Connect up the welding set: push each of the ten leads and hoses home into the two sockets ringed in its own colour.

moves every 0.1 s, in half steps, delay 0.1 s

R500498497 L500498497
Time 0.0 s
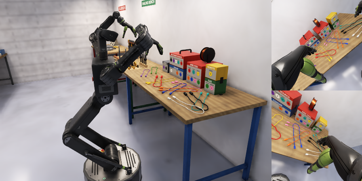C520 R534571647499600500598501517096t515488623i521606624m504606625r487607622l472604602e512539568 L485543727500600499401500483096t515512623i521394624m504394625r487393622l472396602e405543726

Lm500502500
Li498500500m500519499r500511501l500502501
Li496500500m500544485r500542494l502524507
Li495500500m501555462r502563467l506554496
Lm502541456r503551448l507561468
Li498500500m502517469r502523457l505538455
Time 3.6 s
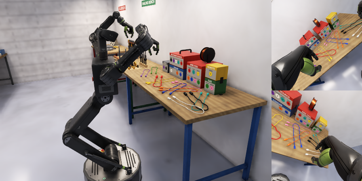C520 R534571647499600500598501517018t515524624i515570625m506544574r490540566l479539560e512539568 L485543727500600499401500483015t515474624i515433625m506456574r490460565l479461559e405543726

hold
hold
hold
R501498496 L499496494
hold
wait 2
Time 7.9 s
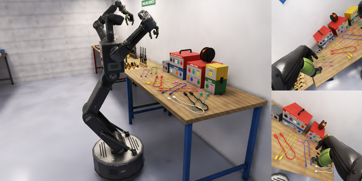C520 R541545713499600500597501524019t515523624i515570625m506544574r490540566l479539560e524513633 L487516789500600499403500476020t515477624i515430626m506456574r490460566l479461560e406517783

B521558510
B522558510
B521556510
B520554509
B519551509
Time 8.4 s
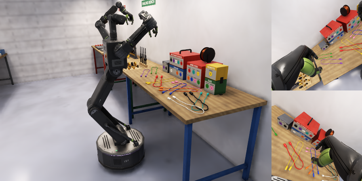C520 R543545750499600500596501528019t515523624i515570625m506544574r490540566l479539560e529513669 L486516824500600499404500473020t515477624i515430626m506456574r490460566l479461560e406516815

B517548509
B516544508
B515540507
B513535506
B511531505
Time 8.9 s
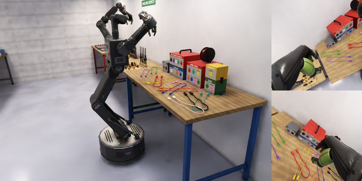C520 R543545780500600500595501531019t515523624i515570625m506544574r490540566l479539560e532513698 L484516852500600499405500470020t515477624i515430626m506456574r490460566l479461560e404516840

B509525504
B507520504
B505514503
B503508501
hold
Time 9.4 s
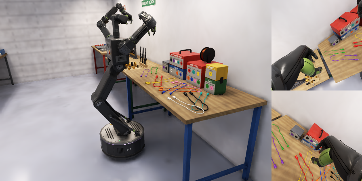C520 R543545796499600500595501532019t515523624i515570625m506544574r490540566l479539560e533513713 L483516867500600499405500468020t515477624i515430626m506456574r490460566l479461560e403516853

hold
hold
hold
hold
hold
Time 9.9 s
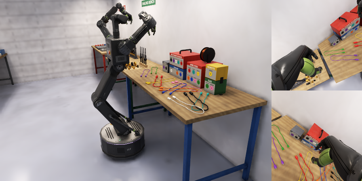C520 R543545795499600500595501532019t515523624i515570625m506544574r490540566l479539560e533513714 L483516866500600499405500468020t515477624i515430626m506456574r490460566l479461560e403516854

hold
hold
hold
hold
hold
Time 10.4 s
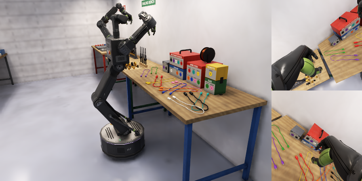C520 R543545796499600500595501532019t515523624i515570625m506544574r490540566l479539560e533513714 L483516867500600499405500468020t515477624i515430626m506456574r490460566l479461560e403516854

R500500497
R501504496499496504500
R505508494498492509500
R507510490500490513500e522526494
R512516487500488517500e529534491
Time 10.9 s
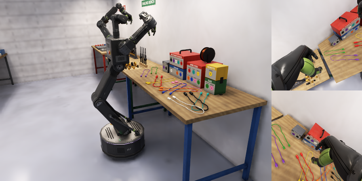C520 R543546796496600499594504535019t515523624i515570625m506544574r490540566l479539560e534514714 L483516867500600499405500468020t515477624i515430626m506456574r490460566l479461560e403516854

R516520482499486519500e533542489
R519524481501482523500e536548485
R521530478502478524500e539558481
R525534473504476525500e539566477
R529538467506476529500e537574473
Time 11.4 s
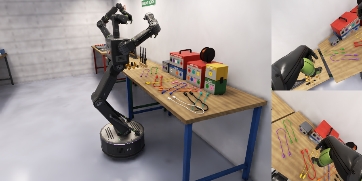C520 R547552792478598497585521549019t515523624i515570625m506544574r490540566l479539560e544527709 L483516867500600499405500468020t515477624i515430626m506456574r490460566l479461560e403516854

R534542461507476530500e535580469
R538550456511474528500e532588464
R540556450514474528500e527596460
R542562444517476527500e519598457
R542568436518478526500e510596450
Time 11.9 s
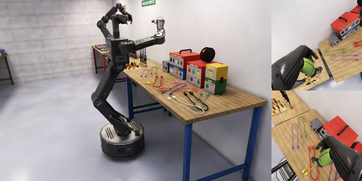C520 R556565782454589497563535569019t515523624i515570625m506544574r490540566l479539560e553550700 L483516867500600499405500468020t515477624i515430626m506456574r490460566l479461560e403516854

R542574429519480524500e499600447
R541580424522482521500e492598444
R536586417524484518500e482594440
R534590411524488515500e474592438
R527590406523490512500e466582438
